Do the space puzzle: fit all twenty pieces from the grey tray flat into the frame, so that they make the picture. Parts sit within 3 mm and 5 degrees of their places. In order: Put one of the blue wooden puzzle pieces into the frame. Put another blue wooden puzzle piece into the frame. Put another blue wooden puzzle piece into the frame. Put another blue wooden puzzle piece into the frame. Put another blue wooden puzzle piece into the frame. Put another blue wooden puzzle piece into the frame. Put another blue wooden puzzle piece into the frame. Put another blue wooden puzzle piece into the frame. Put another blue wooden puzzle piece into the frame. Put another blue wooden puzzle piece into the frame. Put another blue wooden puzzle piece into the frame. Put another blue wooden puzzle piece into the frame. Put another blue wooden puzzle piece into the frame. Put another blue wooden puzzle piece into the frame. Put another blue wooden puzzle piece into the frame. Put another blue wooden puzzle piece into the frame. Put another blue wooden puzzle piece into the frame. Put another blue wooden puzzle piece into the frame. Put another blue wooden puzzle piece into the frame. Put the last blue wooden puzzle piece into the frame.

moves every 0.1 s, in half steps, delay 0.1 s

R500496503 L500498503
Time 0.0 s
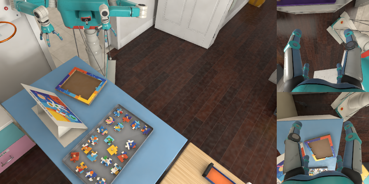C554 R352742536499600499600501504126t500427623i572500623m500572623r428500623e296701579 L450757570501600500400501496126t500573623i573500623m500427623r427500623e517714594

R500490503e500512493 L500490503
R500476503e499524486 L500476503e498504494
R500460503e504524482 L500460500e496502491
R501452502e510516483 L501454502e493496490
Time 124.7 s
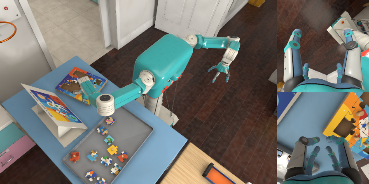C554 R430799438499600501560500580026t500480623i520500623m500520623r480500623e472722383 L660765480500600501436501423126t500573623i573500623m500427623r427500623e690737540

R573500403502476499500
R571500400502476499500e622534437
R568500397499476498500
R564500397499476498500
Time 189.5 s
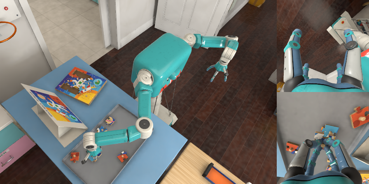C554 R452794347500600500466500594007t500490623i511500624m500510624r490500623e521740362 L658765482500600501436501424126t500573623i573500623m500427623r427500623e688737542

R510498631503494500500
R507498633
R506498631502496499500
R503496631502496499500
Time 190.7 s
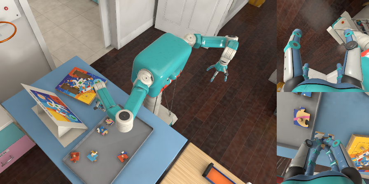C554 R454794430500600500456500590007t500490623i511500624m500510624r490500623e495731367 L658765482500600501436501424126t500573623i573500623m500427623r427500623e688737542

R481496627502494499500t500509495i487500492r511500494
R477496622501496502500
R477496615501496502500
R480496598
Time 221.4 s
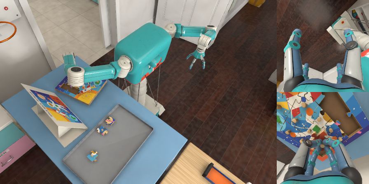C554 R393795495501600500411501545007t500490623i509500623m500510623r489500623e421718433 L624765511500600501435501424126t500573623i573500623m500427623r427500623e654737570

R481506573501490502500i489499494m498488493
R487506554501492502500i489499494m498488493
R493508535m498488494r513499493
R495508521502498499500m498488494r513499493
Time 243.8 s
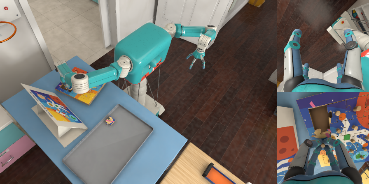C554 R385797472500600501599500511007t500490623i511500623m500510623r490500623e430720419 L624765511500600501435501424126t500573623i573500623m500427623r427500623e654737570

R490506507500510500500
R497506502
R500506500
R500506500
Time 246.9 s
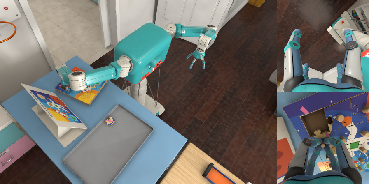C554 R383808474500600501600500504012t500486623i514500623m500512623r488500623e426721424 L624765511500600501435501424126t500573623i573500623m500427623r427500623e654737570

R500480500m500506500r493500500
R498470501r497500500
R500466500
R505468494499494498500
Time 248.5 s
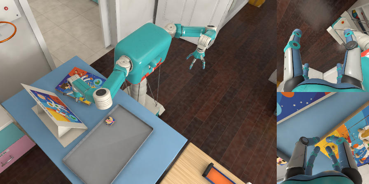C554 R415799441500600501529499596026t500481623i520500623m500520623r480500623e467724396 L624765511500600501435501424126t500573623i573500623m500427623r427500623e654737570

R583498440499418498500
R582498443500418497500
R585500444502418499500
R587500447500418500500
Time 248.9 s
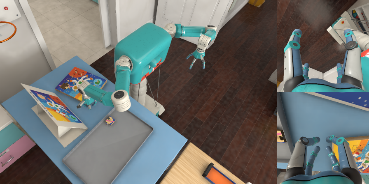C554 R433799428500600501468499595026t500481623i520500623m500520623r480500623e492722394 L624765511500600501435501424126t500573623i573500623m500427623r427500623e654737570

R589498449499418498500
R585498454500422497500
R580502457500426497500
R570504464500436497500
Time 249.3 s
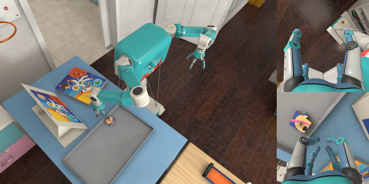C554 R451799416500600501420499560026t500481623i520500623m500520623r480500623e517720401 L624765511500600501435501424126t500573623i573500623m500427623r427500623e654737570

R561504471499446498500
R546504479500458500500
R531504485500472500500
R517504490499484498500
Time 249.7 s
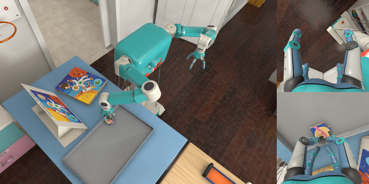C554 R465800410500600501403499522026t500481623i520500623m500520623r480500623e531719409 L624765511500600501435501424126t500573623i573500623m500427623r427500623e654737570

R509504496499490498500
hold
hold
hold
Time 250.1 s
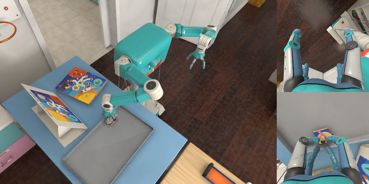C554 R467801408500600500401500514026t500481623i520500623m500520623r480500623e534719411 L624765511500600501435501424126t500573623i573500623m500427623r427500623e654737570

R500510500
R502524499
R502530499
R500528500t500504500i496500500m500496500r504500500
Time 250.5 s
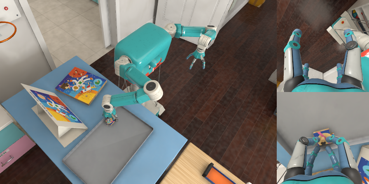C554 R468804408500600500401500514026t500481623i520500623m500520623r480500623e534721410 L624765511500600501435501424126t500573623i573500623m500427623r427500623e654737570

R500522500t500505500i495500500m500495500r505500500
R498516501t500505500i495500500m500495500r505500500
Rt500505500i494500500m500494500r505500500
Rt500505500i495500500m500495500r505500500
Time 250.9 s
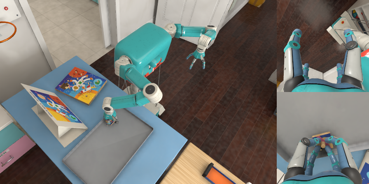C554 R468809408500600500401500514018t500485623i516500623m500516623r484500623e533725409 L624765511500600501435501424126t500573623i573500623m500427623r427500623e654737570

Rt500505500i495500500m500495500r505500500
Rt500505500i494500500m500494500r506500500
Rt500505500i494500500m500499500r502500500
Rt500501499i498500499m500497499r502500499
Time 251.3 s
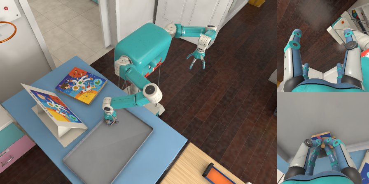C554 R468809408500600500401500514009t500490624i511500624m500512624r488500624e533725409 L624765511500600501435501424126t500573623i573500623m500427623r427500623e654737570

R500500500t500505497i493500496m500492496r508500496
R500492500t500508495i489500493m500486493r513500493
R500480500t500509495i488500493m500486492r514500492
R500462500r513500493
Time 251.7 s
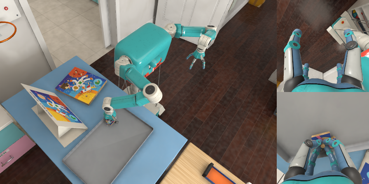C554 R468809408500600500401500514008t500490623i510500623m500512624r488500624e533724409 L624765510500600501435501424126t500573623i573500623m500427623r427500623e654737570

R498452501500502500500m500487493
R490450503500506500500
R478456504502516499500
R456466507500530500500
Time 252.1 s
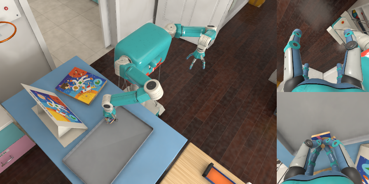C554 R467800408500600500401500516007t500491623i509500623m500511623r489500623e534719411 L624765511500600501435501424126t500573623i573500623m500427623r427500623e654737570

R436476514500544500500
R419486528500560500500
R406494543501572502500
R400496557500578503500
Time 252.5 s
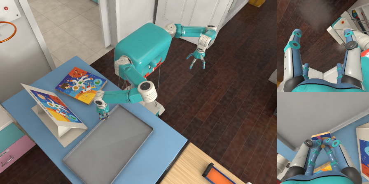C554 R455795411501600501411500546007t500491623i509500623m500511623r489500623e522717404 L624765511500600501435501424126t500573623i573500623m500427623r427500623e654737570

R402496566498580501500
R407496572498582501500
R410498577501582502500
R412498580501582502500
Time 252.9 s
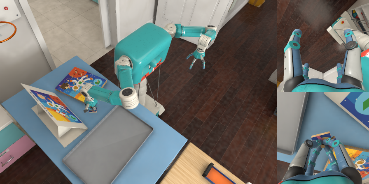C554 R435795425500600500452500588007t500491623i509500623m500511623r489500623e496719395 L624765511500600501435501424126t500573623i573500623m500427623r427500623e654737570

R415496581500580500500
R415496584498582501500
R415496584500582503500
R415496581501582502500
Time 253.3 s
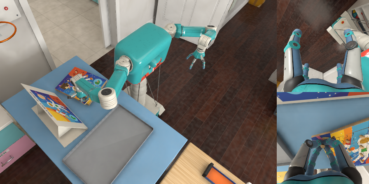C554 R416795443501600500512500599007t500491623i509500623m500511623r489500623e468721396 L624765511500600501435501424126t500573623i573500623m500427623r427500623e654737570

R414498579501582502500
R412498576501582502500
R411498574500582503500
R413498570498578501500
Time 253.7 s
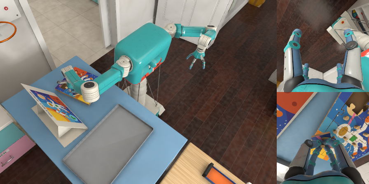C554 R398795460501600501567499574007t500491623i509500623m500511623r489500623e443720407 L624765511500600501435501424126t500573623i573500623m500427623r427500623e654737570

R415500564498574501500
R423502553501566502500
R434504542501556502500
R449506529500542503500
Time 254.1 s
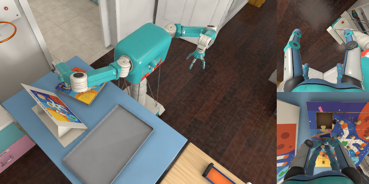C554 R380795474501600501596499529007t500491623i509500623m500511623r489500623e427720423 L624765511500600501435501424126t500573623i573500623m500427623r427500623e654737570

R465508520498528501500
R479508512500518500500
R487506507501510502500
R495506504
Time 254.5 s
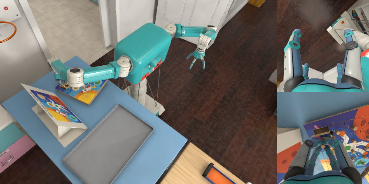C554 R372797479501600500600499505007t500491623i509500623m500511623r489500623e421721431 L624765511500600501435501424126t500573623i573500623m500427623r427500623e654737570

R498506501
R500506500
R500506500
R500504500
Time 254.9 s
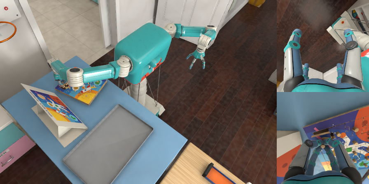C554 R372799480500600501600500504007t500491623i509500623m500511623r489500623e421722431 L624765511500600501435501424126t500573623i573500623m500427623r427500623e654737570

R500502500
hold
hold
hold
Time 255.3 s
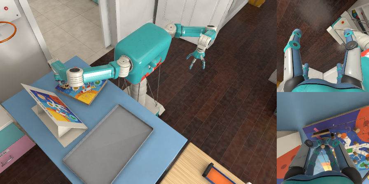C554 R372800480500600501600500504007t500491623i509500623m500511623r489500623e421722431 L624765511500600501435501424126t500573623i573500623m500427623r427500623e654737570

R498508501500496500500
R498518501500492500500
R498520501
R500516500
R500512500
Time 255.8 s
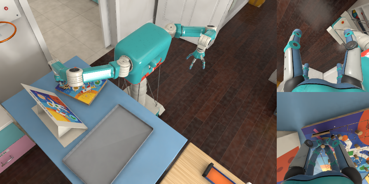C554 R371803480500600501600500507007t500491623i509500623m500511623r489500623e420723432 L624765511500600501435501424126t500573623i573500623m500427623r427500623e654737570

R500512500
R498512501m499487493
R498512501i489500494m499487493
R500512500m499487493
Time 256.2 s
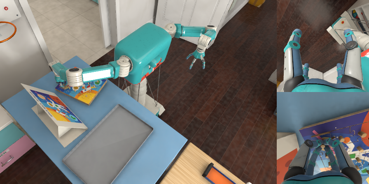C554 R371806480500600501600500507007t500491623i509500623m500511623r489500623e419723433 L624765511500600501435501424126t500573623i573500623m500427623r427500623e654737570

R500510500m499487493
R500506500m499487493
Rm499488494
Rm499488494r512500494
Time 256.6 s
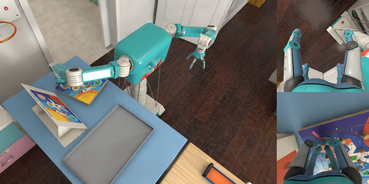C554 R371808480500600501600500507007t500491623i509500623m500511623r489500623e419724433 L624765511500600501435501424126t500573623i573500623m500427623r427500623e654737570

Rm499488494
Rt500506496i492500495m499491495r509500495
R500504500t500502499i497500499m500497499r503500499
Rt500499500i501500500m500501500r499500500
R500502500t500498500i502500500m500502500r498500500
Rt500497500i503500500m500504500r496500500
R500500500t500496500i505500500m500505500r495500500
R500496500t500490500i510500500m500510500r490500500
R500488500t500489500i511500500m500510500r490500500
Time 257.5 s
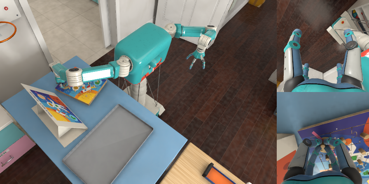C554 R372808480500600501600500507014t500487623i513500623m500514623r485500623e419724433 L624765511500600501435501424126t500573623i573500623m500427623r427500623e654737570

R498478501t500493500i507500500m500506500r495500500
R498470501t500499500i502500500m500501500r499500500
R502466499
R512466496
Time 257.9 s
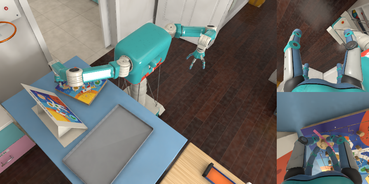C554 R371803480500600501600500507029t500479623i521500623m500521623r479500623e420723432 L624765511500600501435501424126t500573623i573500623m500427623r427500623e654737570

R523468491499502498500t500495500i505500500m500505500r495500500
R542474482499504498500t500486500i514500500m500513500r487500500
R563476474500506500500t500484500i516500500m500515500r485500500
R588462464502510499500
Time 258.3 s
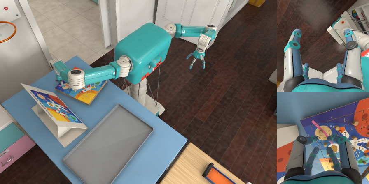C554 R378797477500600500600500505042t500472623i527500623m500527623r473500623e424721427 L624765511500600501435501424126t500573623i573500623m500427623r427500623e654737570

R604448457502512499500t500495500
R608446455500510500500
R606452456499510498500e588514427
R594466462499510498500
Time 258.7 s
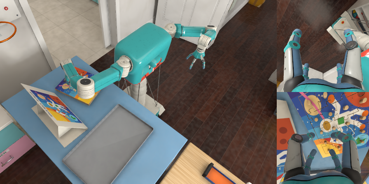C554 R400787467499600501600501497058t500464623i536500623m500536623r464500623e439720411 L624765511500600501435501424126t500573623i573500623m500427623r427500623e654737570

R578482468500508497500
R558492475500506497500
R543496484499506498500
R525498490
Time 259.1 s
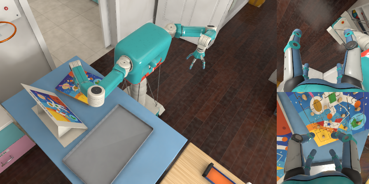C554 R415784460500600501600500492059t500464623i536500623m500536623r464500623e454723400 L624765511500600501435501424126t500573623i573500623m500427623r427500623e654737570

R512498496
R504498499
hold
hold
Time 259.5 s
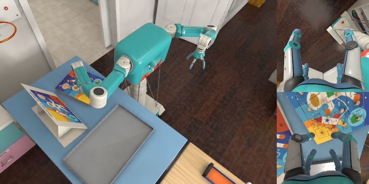C554 R418784459500600500600500491059t500464623i536500623m500536623r464500623e458724399 L624765511500600501435501424126t500573623i573500623m500427623r427500623e654737570

hold
hold
hold
hold
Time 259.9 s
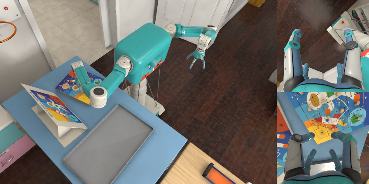C554 R418784459500600500600500491059t500464623i536500623m500536623r464500623e457724399 L624765511500600501435501424126t500573623i573500623m500427623r427500623e654737570

hold
hold
hold
hold
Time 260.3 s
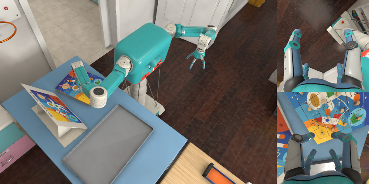C554 R418784459500600500600500491059t500464623i536500623m500536623r464500623e457724399 L624765511500600501435501424126t500573623i573500623m500427623r427500623e654737570

done
